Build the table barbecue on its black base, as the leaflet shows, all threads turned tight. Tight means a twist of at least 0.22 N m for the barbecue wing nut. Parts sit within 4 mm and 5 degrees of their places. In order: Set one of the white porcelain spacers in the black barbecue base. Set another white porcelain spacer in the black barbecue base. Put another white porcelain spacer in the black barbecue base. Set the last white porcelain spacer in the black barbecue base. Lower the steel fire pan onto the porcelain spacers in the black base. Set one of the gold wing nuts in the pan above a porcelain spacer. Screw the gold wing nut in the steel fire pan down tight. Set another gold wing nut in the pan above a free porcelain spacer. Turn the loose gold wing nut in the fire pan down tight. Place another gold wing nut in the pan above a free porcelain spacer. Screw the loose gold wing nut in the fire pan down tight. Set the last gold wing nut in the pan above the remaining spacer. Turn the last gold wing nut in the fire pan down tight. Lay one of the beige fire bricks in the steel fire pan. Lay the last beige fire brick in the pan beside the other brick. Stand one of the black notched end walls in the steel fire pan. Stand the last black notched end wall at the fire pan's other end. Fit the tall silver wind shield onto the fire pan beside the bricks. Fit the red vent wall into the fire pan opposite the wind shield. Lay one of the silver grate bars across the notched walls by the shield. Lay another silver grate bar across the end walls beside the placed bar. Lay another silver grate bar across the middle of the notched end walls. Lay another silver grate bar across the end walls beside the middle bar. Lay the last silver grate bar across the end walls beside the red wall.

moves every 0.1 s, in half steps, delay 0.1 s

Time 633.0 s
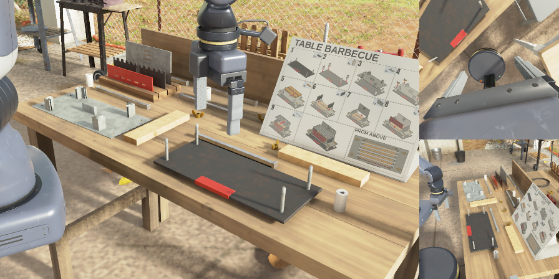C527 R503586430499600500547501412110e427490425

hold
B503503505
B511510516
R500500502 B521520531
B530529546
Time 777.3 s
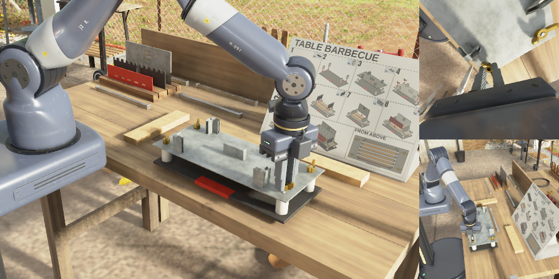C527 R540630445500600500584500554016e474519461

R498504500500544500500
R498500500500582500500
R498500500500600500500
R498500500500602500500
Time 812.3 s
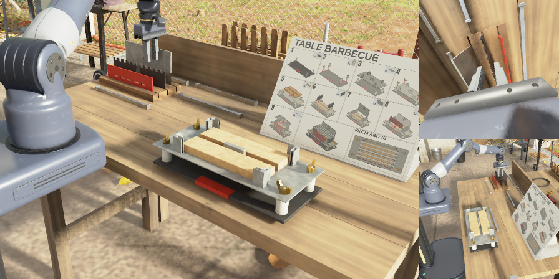C527 R449621631500600499437499422026e428532555

hold
hold
R500514498502500500490
R500528498
R500538498
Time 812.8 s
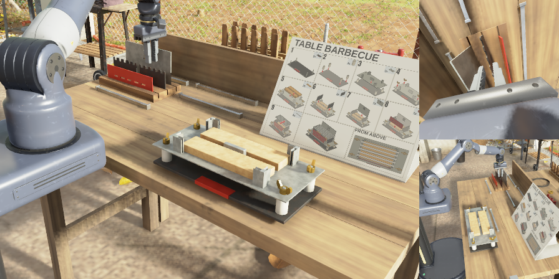C527 R449622631500600499437499422020e428532555

R500538498
R501532496
R501522496
R500512498
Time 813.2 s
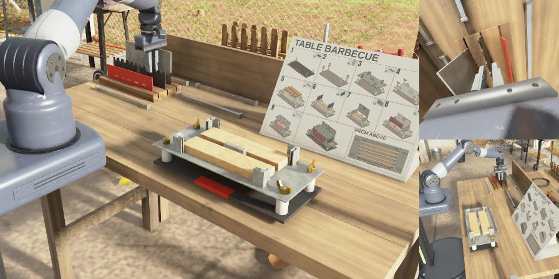C527 R449631631500600499437499422016e429536557

R498504498
hold
R500498498500498500484
hold
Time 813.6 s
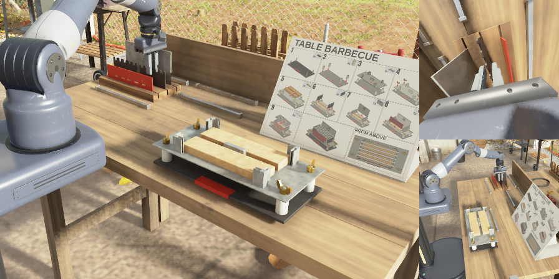C527 R449632631500600499437499422015e429537557

hold
hold
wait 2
R501472496
R501448496
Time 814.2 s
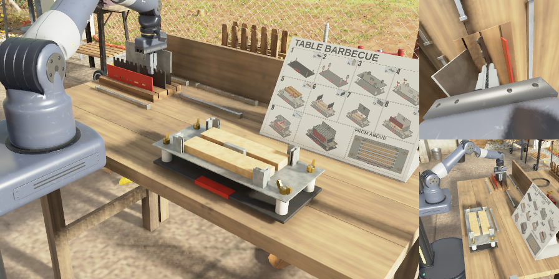C527 R449633631500600499438499422003e429537557

R501434494502500500500
R502432488502498500500
R507436473500492500500
R513444452500484500500
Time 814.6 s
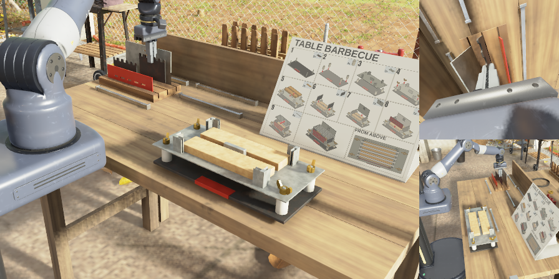C527 R450620630500600500438500421003e428530553

R522450427500476498500
R531452406502468498500
R533458394502464498500
R534462386500462498500
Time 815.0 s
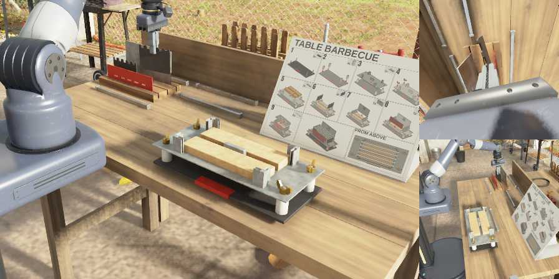C527 R453610618500600501450501413003e428515541

R535468383498460498500
R537472383500460498500
R537476385500460498500
R536478381501460496500
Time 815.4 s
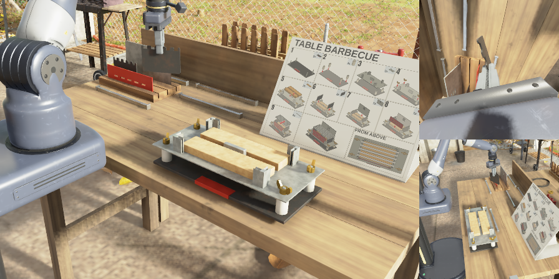C527 R462602591501600503481503402003e429501523

R536480381501460496500
R535482383499460496500
R537486383499460496500
R537488383498460498500
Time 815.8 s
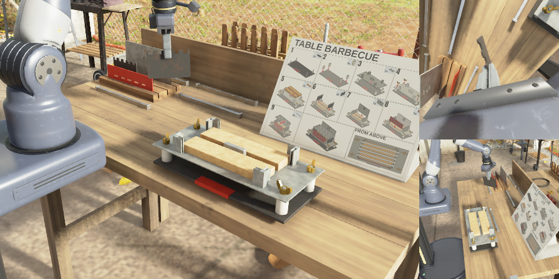C527 R471598565503600504512504401003e426493505

R537490383499460496500
R537494383499460496500
R537496383499460496500
R539498381499460496500
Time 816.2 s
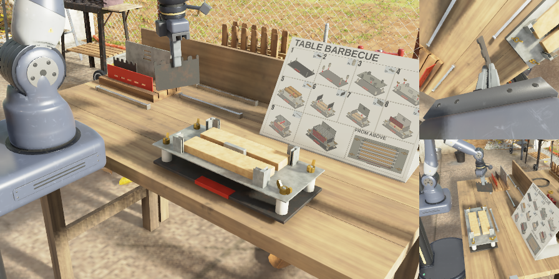C527 R479597539504600506542504409003e423489492

R537502383499460496500
R537506385499460496500
R534512401499466496500
R528520420497472495500
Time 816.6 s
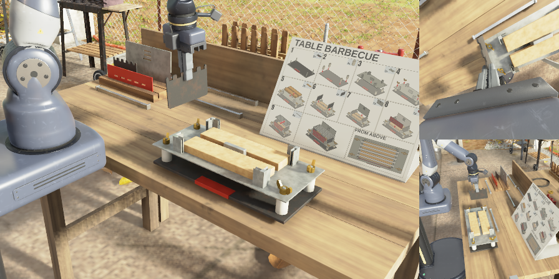C527 R487597514505600508567503426003e421488484

R517526452496482497500
R510526478498492500500
R505516493
hold
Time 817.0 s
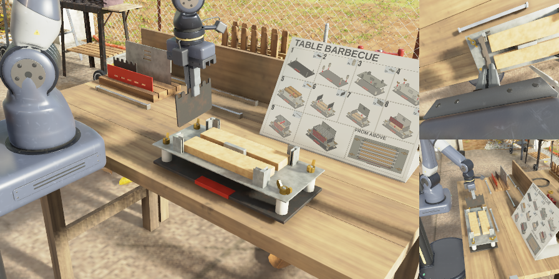C527 R491603502505600508577501437003e425489483

hold
hold
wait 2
R500500500
R500500502
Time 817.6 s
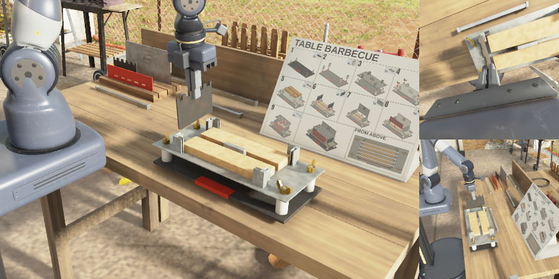C527 R491603502505600508577501437003e426489483

hold
hold
hold
R498506498
R496516497
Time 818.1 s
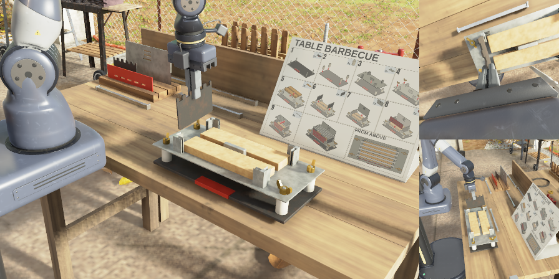C527 R491604502505600508577501437003e426489483

R498520498
R498516498
R496512497
R495506495
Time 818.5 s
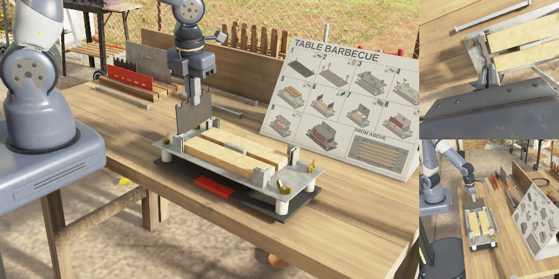C527 R491608502505600508577501437003e429489484

R498506498498500502500
R502508500493500505500
R503516505490500510500
R505522507490500510500
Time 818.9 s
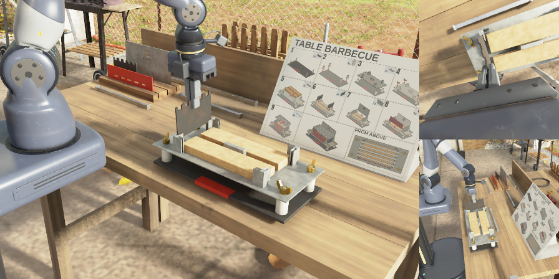C527 R491610502503600504577501437003e431490485

R503524505493500505500
R502524500
R500520500
R500516500
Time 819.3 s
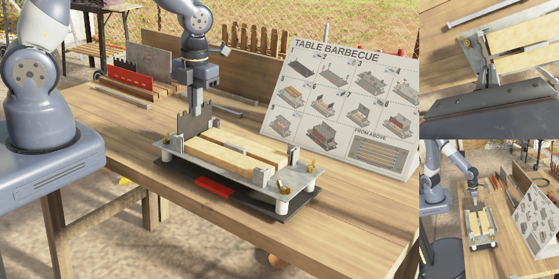C527 R491616503499600500577501437003e438493487

hold
hold
hold
R498500500500500500513
hold
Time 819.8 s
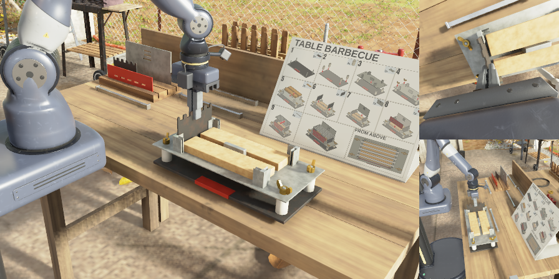C527 R492617503499600500577501437003e439493488

hold
hold
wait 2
R500476498
R500454498
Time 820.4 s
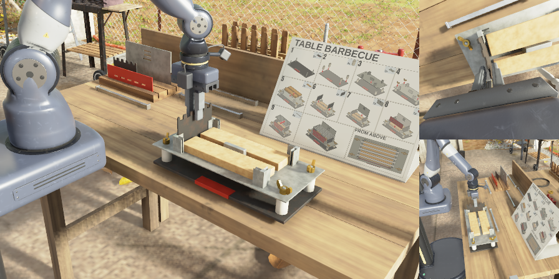C527 R491617503499600500577501437016e439493488

R500452500
R500462500
R500478500
hold
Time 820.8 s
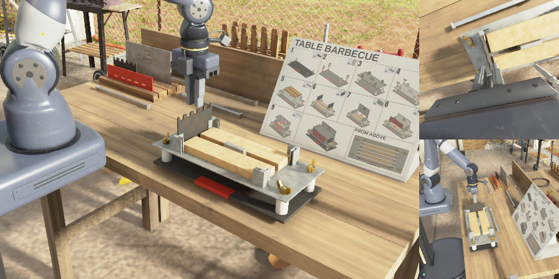C527 R491608503499600500577501437016e433491486

hold
hold
B501504500
B503516500
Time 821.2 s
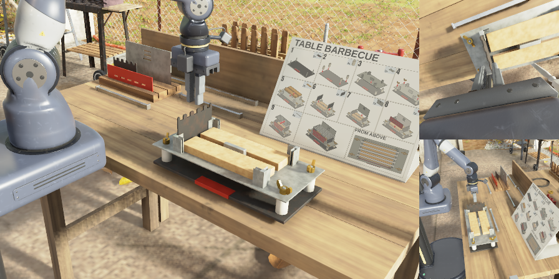C527 R492607503499600500577501437016e432490486

R498498502 B507531500
B509544500
B510549499
B510547499
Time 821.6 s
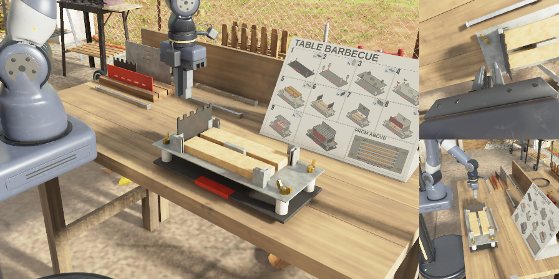C527 R482607515499600500577501437016e424490495

B509537500
B505522500
hold
hold
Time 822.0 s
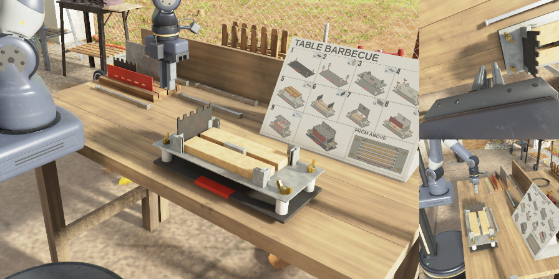C527 R473607526499600500577500436016e414490509

hold
hold
hold
hold
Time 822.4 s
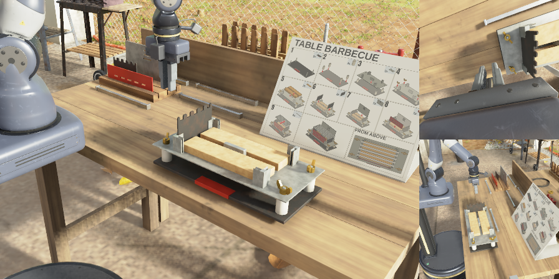C527 R474607525499600500577501436016e414490508

hold
R493486517500506500510
R484476538500514500500
R473476566500522500500
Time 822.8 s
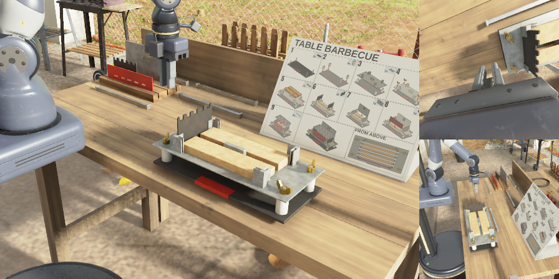C527 R472605528499600500575501434016e413490509

R464482591500532500500
R459488608500538500500
R455494614502540500500
R453498615502540500500
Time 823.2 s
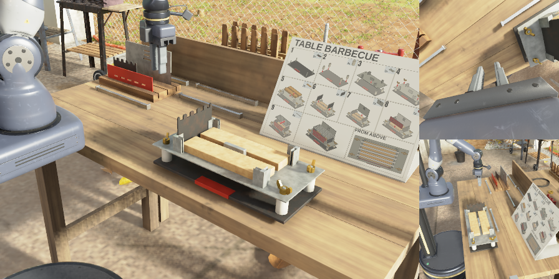C527 R464602548499600499557500418026e408489513

R453502617502540500500
R453504615502540500500
R455506616502540500500
R455508616502540502500
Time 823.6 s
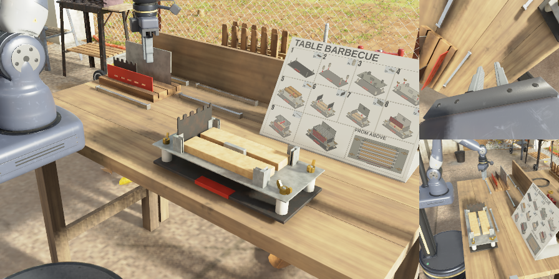C527 R454602574500600499529499404026e408491522

R453510617502542502500
R453510615502540500500
R453512615502540500500
R455514616502540500500
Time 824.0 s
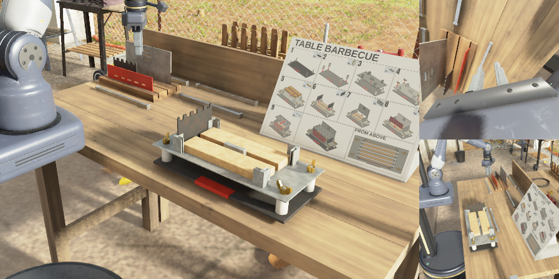C527 R443604599500600499499499400026e409496537

R455514614500540500500
R455516616502540500500
R455520614502540500500
R456522612502540500500
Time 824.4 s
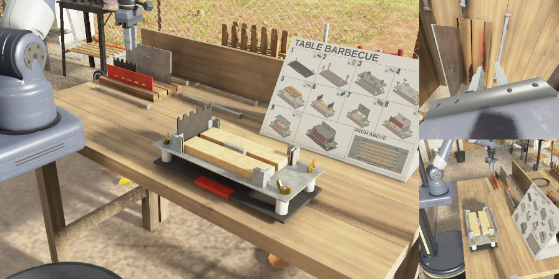C527 R433608624500600499469499405026e408505553

R456526610502540500500
R460530600502536500500
R467534585502530500500
R479534553502520500500
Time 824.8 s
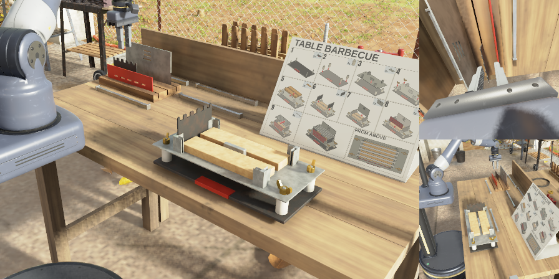C527 R424614645500600499446499416026e405520570

R491530525502510500500
R498516508
R500504500
hold
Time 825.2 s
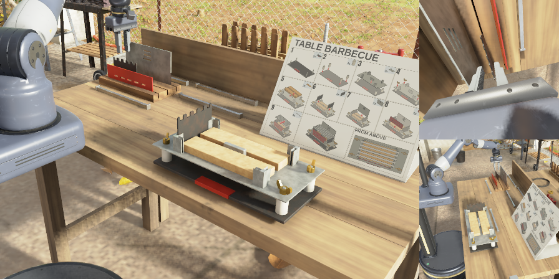C527 R421620654499600499438499422026e405529577

R500498498500500500500
R500498498
hold
hold
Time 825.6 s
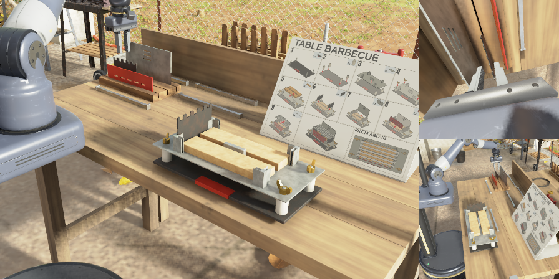C527 R421620654499600499437499422026e405529577

hold
R501496494
hold
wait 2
R503514496500500500490
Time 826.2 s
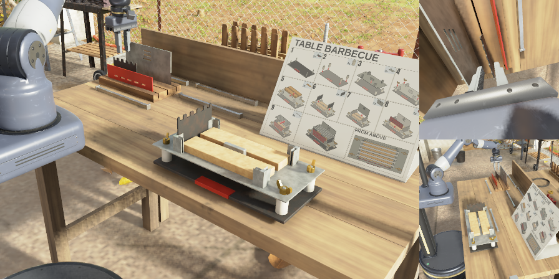C527 R421620653499600499438499422026e405529576

R503530496
R502540498
R500540498
R501538496
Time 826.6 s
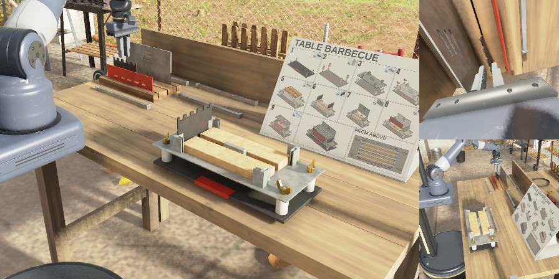C527 R421626653499600499437499422016e405531578

R501528496
R500514498
hold
hold
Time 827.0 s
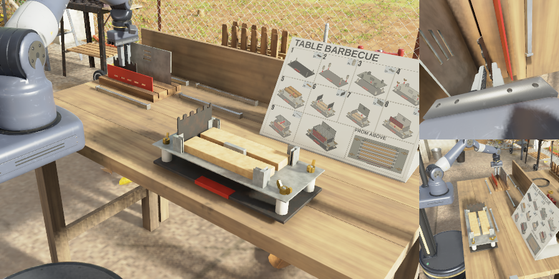C527 R421633653499600499437499422016e406534580

R499496496500500500484
hold
hold
hold
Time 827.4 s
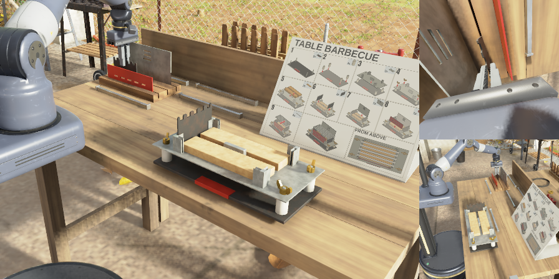C527 R421632653499600499437499422005e405534580

hold
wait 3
R500474498
R501450496
R503434493
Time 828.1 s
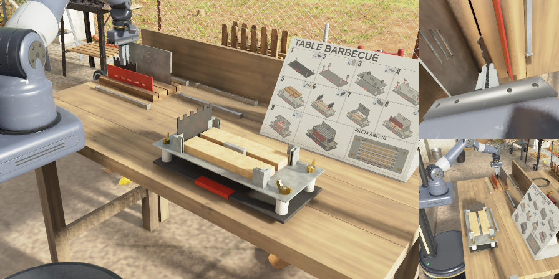C527 R421631653499600499437499422003e405533579

R507430485502498500500
R516432472502494500500
R527438456500490500500
R539446438500486500500
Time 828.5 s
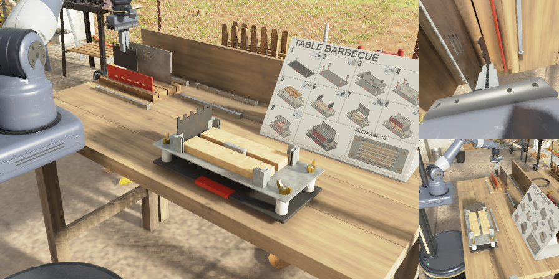C527 R423617650499600500439500421003e405525574

R543448425500484498500
R552450412500480498500
R558456403500478500500
R561462398500478500500
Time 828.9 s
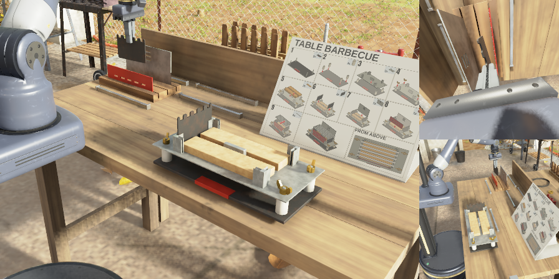C527 R433606635500600500450500414003e408512561

R559466397500476498500
R561470396500476498500
R563472394500476498500
R563474394500476498500
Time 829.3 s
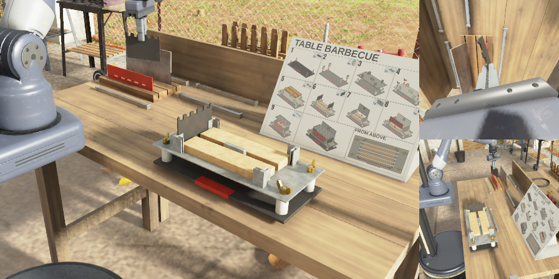C527 R446598613500600501466501406003e411501545

R564478392500476498500
R561482396500476498500
R563482394500476498500
R563482394498476498500
